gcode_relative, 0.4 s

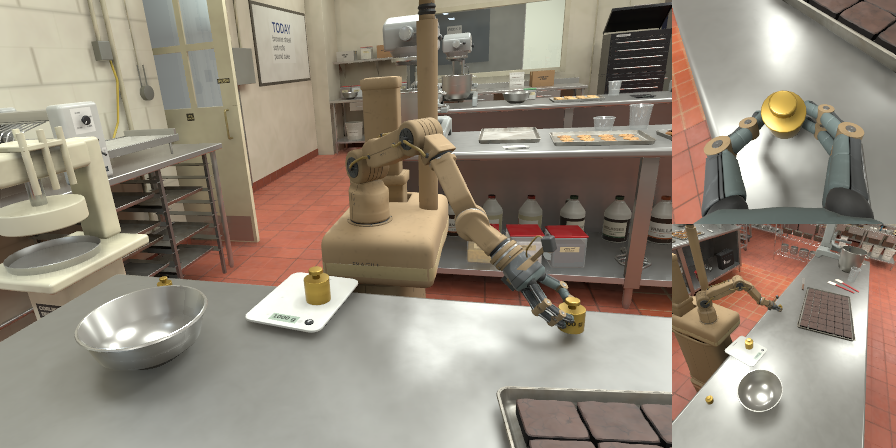R 397 432 39, 38 72 -57, 88 -47 0, 34, tips 0 -25 122, 10 24 123, -10 23 123. Camera 1150 284 464, -89 -31 -33, -30 95 -8

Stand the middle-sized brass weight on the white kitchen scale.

G91 G1 X11.9 Y-30.1 Z71.4 A0.1 B0.3 C-2.4 S19.0
